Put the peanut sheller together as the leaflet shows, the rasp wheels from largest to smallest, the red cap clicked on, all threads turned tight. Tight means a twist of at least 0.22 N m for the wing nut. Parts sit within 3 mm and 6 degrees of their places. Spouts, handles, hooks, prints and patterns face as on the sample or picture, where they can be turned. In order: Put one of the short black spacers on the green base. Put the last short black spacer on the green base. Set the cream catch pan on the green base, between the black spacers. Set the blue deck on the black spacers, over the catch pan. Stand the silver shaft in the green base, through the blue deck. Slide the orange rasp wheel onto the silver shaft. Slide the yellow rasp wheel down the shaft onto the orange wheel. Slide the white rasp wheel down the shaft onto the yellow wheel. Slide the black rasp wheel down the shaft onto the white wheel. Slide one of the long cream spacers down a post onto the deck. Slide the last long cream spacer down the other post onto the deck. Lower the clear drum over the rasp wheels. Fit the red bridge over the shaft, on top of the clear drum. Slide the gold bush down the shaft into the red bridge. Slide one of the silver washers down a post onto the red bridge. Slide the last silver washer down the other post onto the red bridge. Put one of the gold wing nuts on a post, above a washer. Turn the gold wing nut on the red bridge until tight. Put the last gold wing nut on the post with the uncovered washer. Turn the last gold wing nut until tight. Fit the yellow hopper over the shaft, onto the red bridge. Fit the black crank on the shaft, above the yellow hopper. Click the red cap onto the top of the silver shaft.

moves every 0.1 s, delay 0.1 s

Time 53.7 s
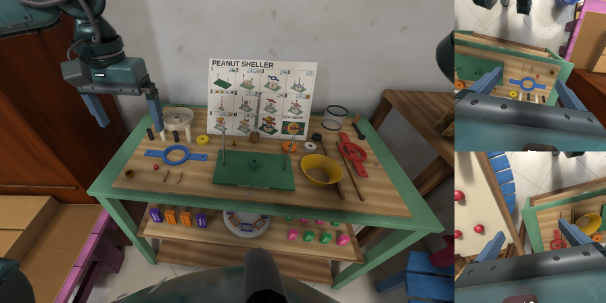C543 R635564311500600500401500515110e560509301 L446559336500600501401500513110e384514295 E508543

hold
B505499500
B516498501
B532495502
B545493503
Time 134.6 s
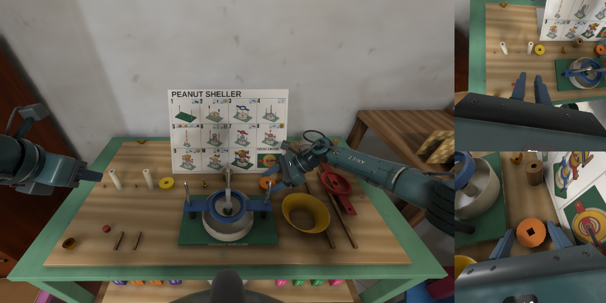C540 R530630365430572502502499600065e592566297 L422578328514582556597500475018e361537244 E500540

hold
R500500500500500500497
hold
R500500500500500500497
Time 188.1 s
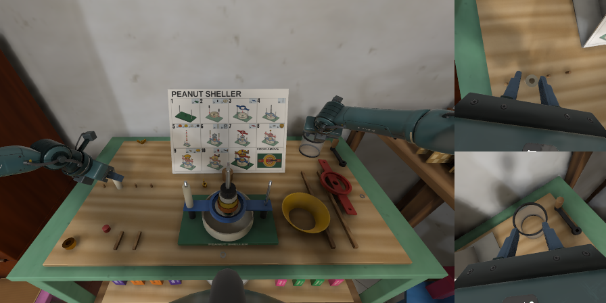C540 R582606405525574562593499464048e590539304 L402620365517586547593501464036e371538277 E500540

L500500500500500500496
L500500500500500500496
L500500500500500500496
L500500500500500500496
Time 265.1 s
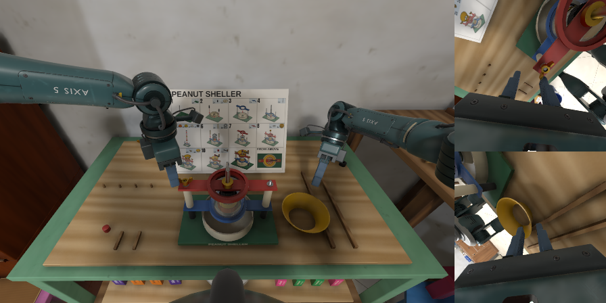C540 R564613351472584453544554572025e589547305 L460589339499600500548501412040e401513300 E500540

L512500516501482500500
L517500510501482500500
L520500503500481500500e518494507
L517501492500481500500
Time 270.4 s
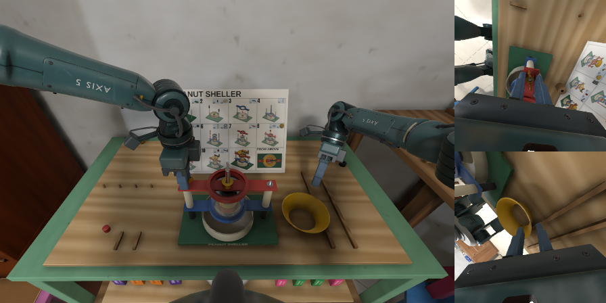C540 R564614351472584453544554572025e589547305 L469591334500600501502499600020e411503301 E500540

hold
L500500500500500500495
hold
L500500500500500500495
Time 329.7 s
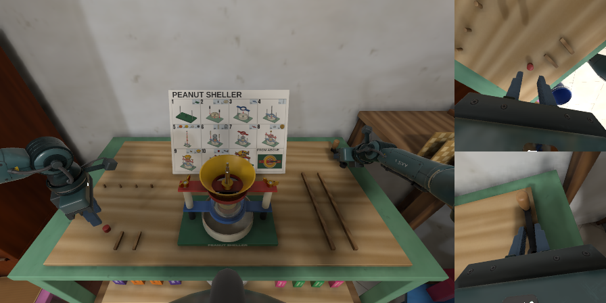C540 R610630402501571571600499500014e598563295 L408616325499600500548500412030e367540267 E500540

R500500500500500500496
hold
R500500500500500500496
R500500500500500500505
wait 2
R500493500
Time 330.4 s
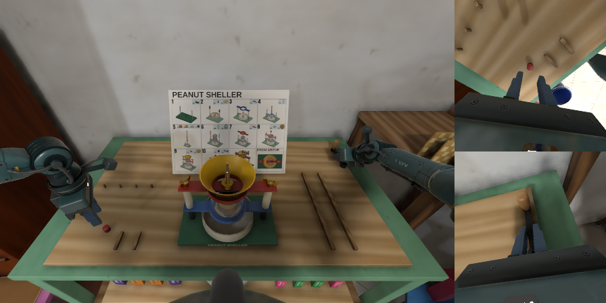C540 R610630402501571571600499500013e598563295 L408616325499600500548500412030e367540267 E500540

R498484500499501500500
R491479495498504501500
R483479489496506502500
R477482483495509503500
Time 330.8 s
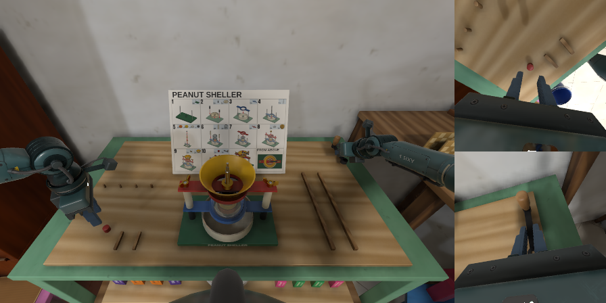C540 R607622400503573568600500495013e604554293 L408616325499600500548500412030e367540267 E500540

R472482480494512503500
R468482478494514503500e509483494
R465480476494516503500
R464479475494517503500
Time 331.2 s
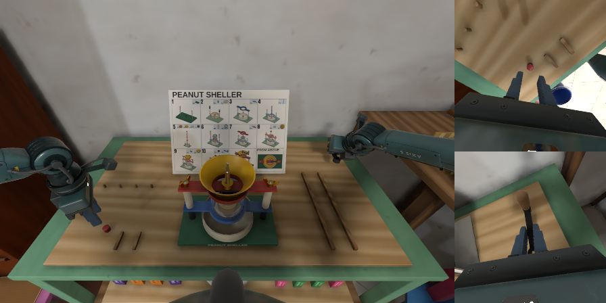C540 R593615390513578561597503475013e608545290 L408616325499600500548500412030e367540267 E500540

R462477475494517502500
R461478475495517502500
R461478475495518502500
R462478474495518501500
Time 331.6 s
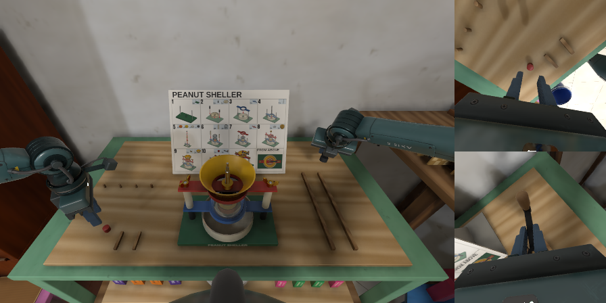C540 R577605380525583550587503451013e606540293 L408616325499600500548500412030e367540267 E500540

R461478474496518500500e480487517 Le500501500
R461479474497518500500e477486518
R461478474497517499500
R460478474497517499500
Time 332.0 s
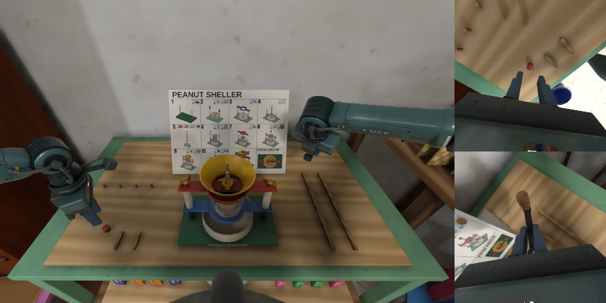C540 R563596370536584540574501432013e599536298 L408616325499600500548500412030e367540267 E500540

R460478474498518498500e468486518
R461478474499518498500e464486518
R462477474499518497500e463483515
R462478474499517497500e457475513
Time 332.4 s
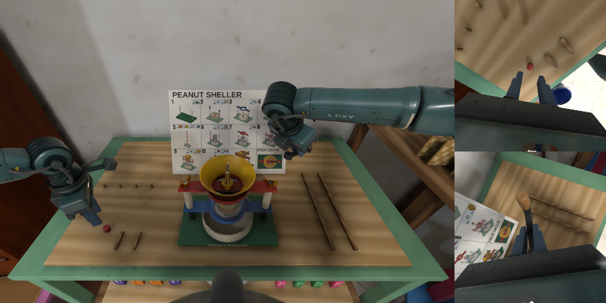C540 R544585357549583526550497414013e582529308 L408616325499600500548500412030e367540267 E500540

R461477474500517496500e454466508
R461477474501517495500e450465504
R462477474502517494500e448464498
R463477474502516494500e447466493
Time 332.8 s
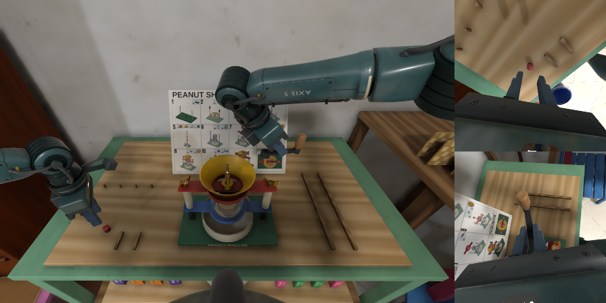C540 R527575346560579514527496404013e561514310 L408616325499600500548500412030e367540267 E500540

R463476475502516494500e446469488
R465479476503515494500e446474485
R467483477503514494500e449481483
R474491482502510495500e461491486
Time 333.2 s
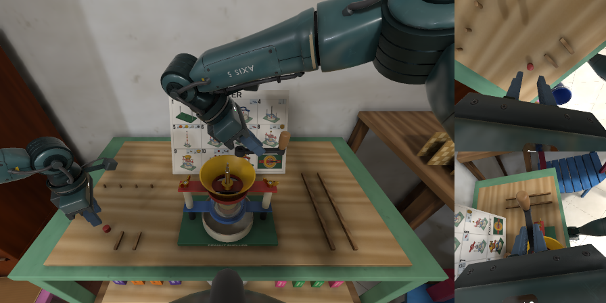C540 R512566336569572502504499400013e538502304 L408616325499600500548500412030e367540267 E500540

R486504491501505497500e479501494
R497511498
hold
R500502500
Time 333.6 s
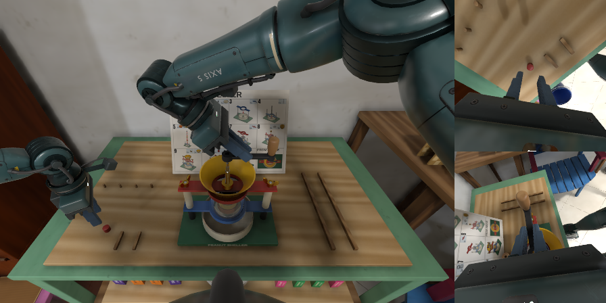C540 R508568334571570500499500400013e532503302 L408616325499600500548500412030e366540267 E500540

hold
hold
hold
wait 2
R500505500
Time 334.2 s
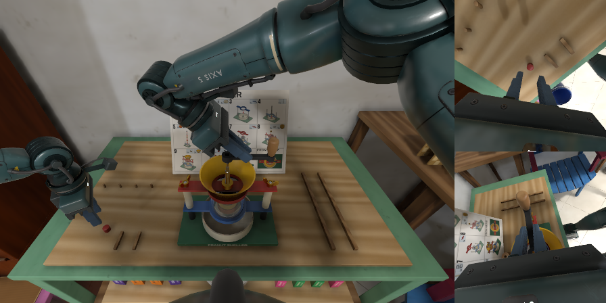C540 R508568334571570500500500400013e532503302 L408616325499600500548500412030e367540267 E500540

R500510500
R500512500
R500511500501501500500
R500509500
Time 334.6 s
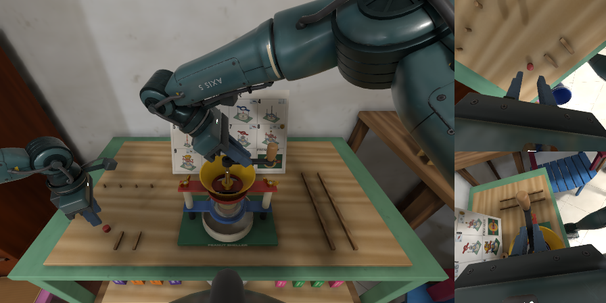C540 R508573334571570500499501400013e531505303 L408616325499600500548500412030e367540267 E500540

R500507500500500500500
hold
hold
hold
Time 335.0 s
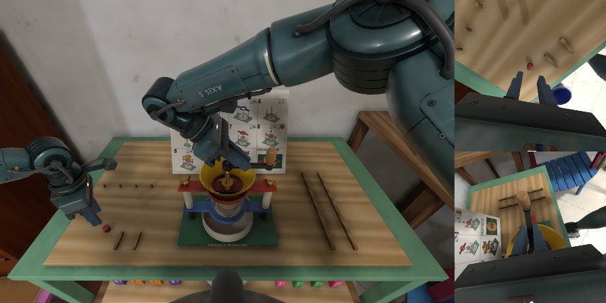C540 R508575334571570500499501400013e531506304 L408616325499600500548500412030e367540267 E500540

R501502500
R501505500
R500506500
R500505500
R500503500
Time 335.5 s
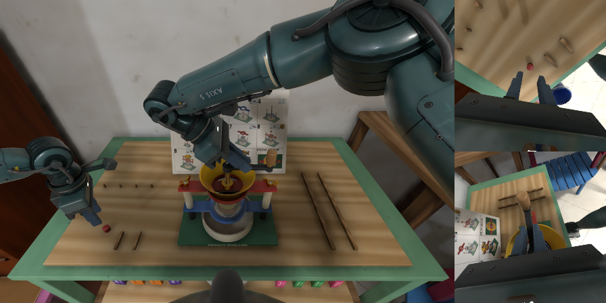C540 R508577334571570500499501400013e531507304 L408616325499600500548500412030e367540267 E500540

hold
hold
R500501500500500500511
hold
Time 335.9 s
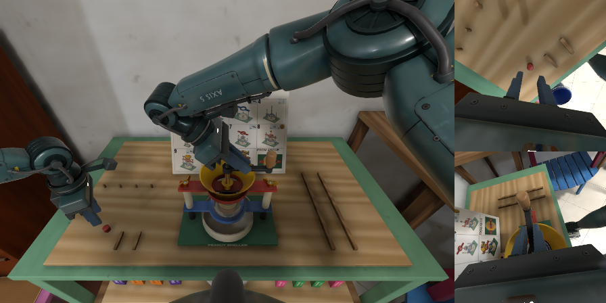C540 R508577334571571500499501400017e531507304 L408616325499600500548500412030e367540267 E500540

R500500500
hold
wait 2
L500506500500500500497
L500513500
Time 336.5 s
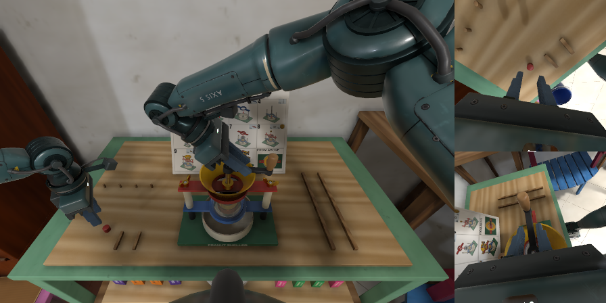C540 R508577334571571500499501400024e531507304 L408617325499600500548500412027e367540267 E500540

L500520500
L500524501
L500523500
L500519500501501500500
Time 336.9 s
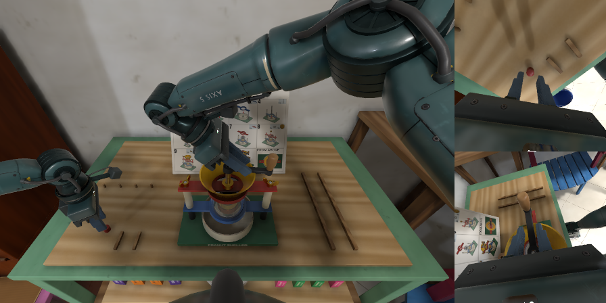C540 R508577334571571500499501400024e531507304 L408626325499600500548500412027e368543270 E500540

L500514500
L500511500500500500500
hold
L500502500
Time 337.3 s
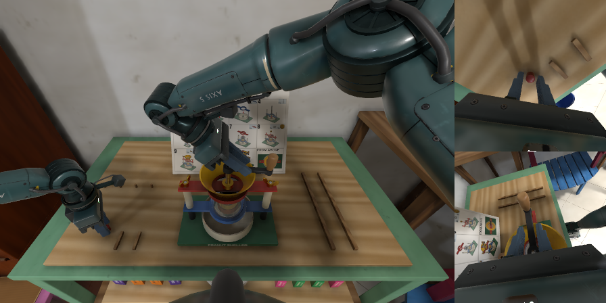C540 R508577334571571500499501400024e531507304 L408631325499600500548501412027e368544271 E500540

hold
hold
L500500500500500500491
hold
hold
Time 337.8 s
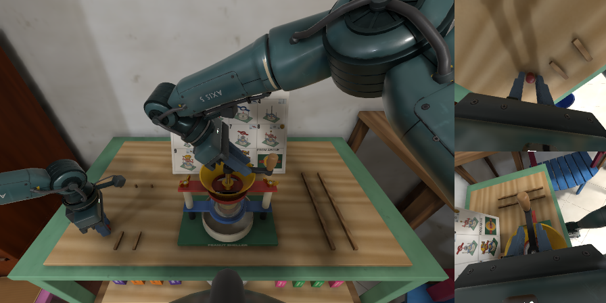C540 R508577334571571500499501400024e531507304 L408631325499600500548501412018e368544271 E500540

L500500500500500500492
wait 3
L500500500500500500492
hold
hold
R495495500 L500492500
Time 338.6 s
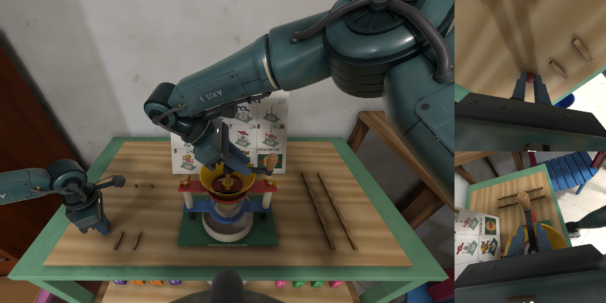C540 R508577334571571500499501400024e531507304 L408631325499600500548501412017e368544271 E500540

R490489500 L502484500
R488482500 L510476501500498500500
R493479500 L521471503500495500500e503489508
R513478501 L531468503500492500500
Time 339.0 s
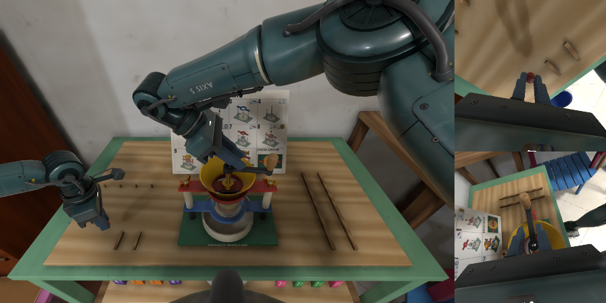C540 R504570334571570500499501400024e528506302 L413622326499600501551501414017e369541271 E500540

R534479501 L537467503500491500500
R545483500e535470491 L540467503500491500500
R548488498e535471488 L541467504500490500500
R549494496 L540467504500490500500
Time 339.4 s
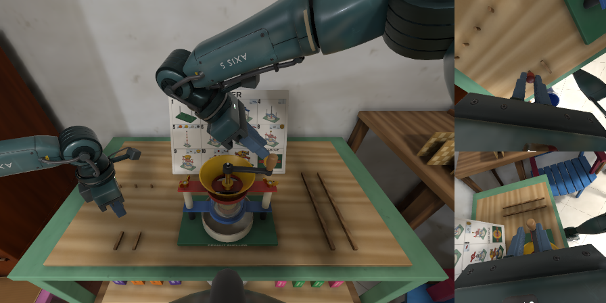C540 R522563333571571500499501400024e542494299 L429607327499600501563501422017e374537280 E500540

R550502494 L540467504499491500500
R549508493 L541468504499491500500
R548513491 L541468504500490500500e525483526
R547515491e540501496 L542469504500490500500e527481524
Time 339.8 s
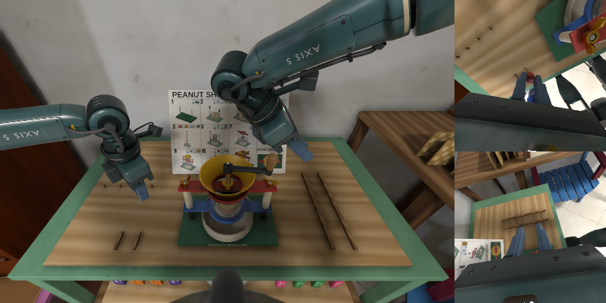C540 R543566330571571500499501400024e560490297 L447593329499600500573501432017e383531292 E500540

R546516491e541505495 L542469504500490499500
R546517491 L543471504500490499500
R546516491 L543472504500491500500
R543515491 L544472503500491500500
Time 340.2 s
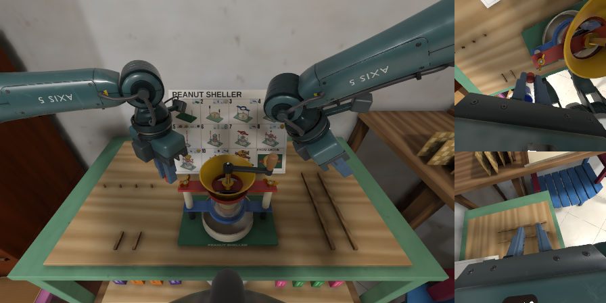C540 R561572326571571500499501400024e573491295 L463581331500600500582501442017e393526299 E500540

R538514492e538514492 L544472504500490500500
R528510494e535519495 L543472504500490500500
R519507496e523513496 L544473504500491500500
R509503498 L541477504501491500500
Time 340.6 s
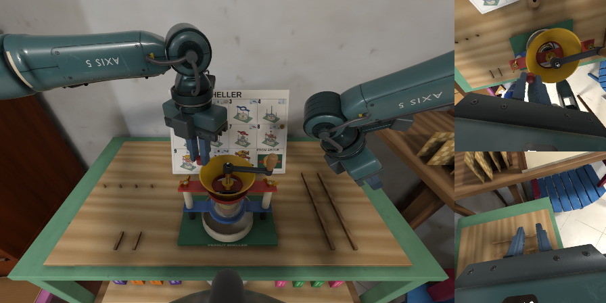C540 R576578323571571500499501400024e591498291 L485568333499600500590501456017e415517308 E500540

L536483503501492499500
L522496502500495499500
L508509501
L501510501
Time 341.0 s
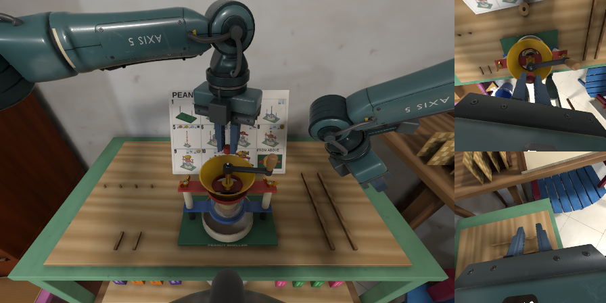C540 R577578323571571500499500400024e591498290 L495565333500600500593501464017e425515310 E500540

hold
hold
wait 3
L500506500
L500511500
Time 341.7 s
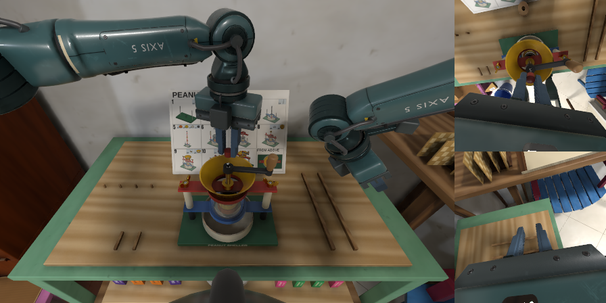C540 R577578323571571500499500400024e591498290 L496566334500600500593500463017e425516310 E500540

L499514500
L500513500501500500500
L500510500
L500507500
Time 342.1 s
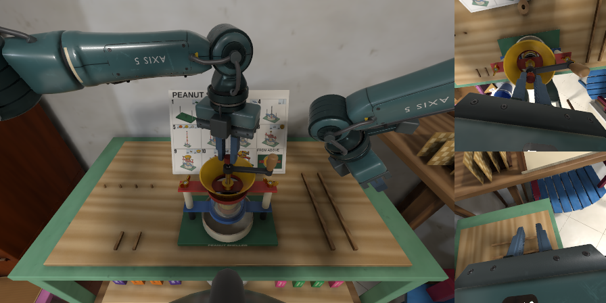C540 R577578323571571500499500400024e591498290 L495572334500600501593501463017e424518311 E500540

hold
hold
L500500500
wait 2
L500503500
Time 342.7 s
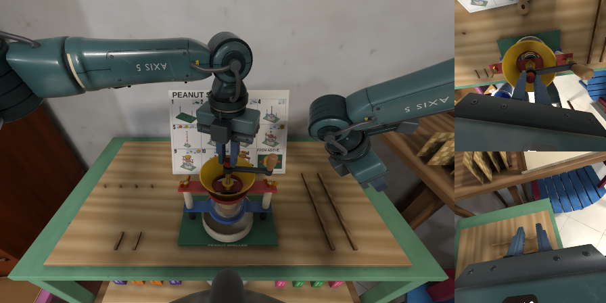C540 R577578323571571500499500400024e591498290 L495573334500600501593501463017e424519311 E500540

L500507500
L500508500
L500508499
R500500501
